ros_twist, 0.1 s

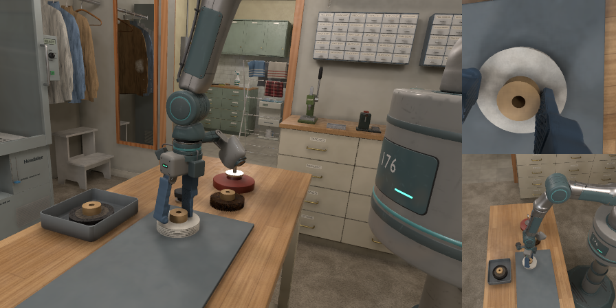R 523 -224 863, 0 0 -100, -73 -68 0, 60. Base. Camera 486 474 1202, -9 -96 -26, -100 7 7

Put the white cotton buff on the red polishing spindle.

twist: {linear: {x: 0.000, y: 0.000, z: 0.000}, angular: {x: 0.01, y: 0.02, z: 0.01}}
gripper: {position: 0.030}
cmd_vel: {linear: {x: 0.000, y: 0.000}, angular: {z: 0.00}}
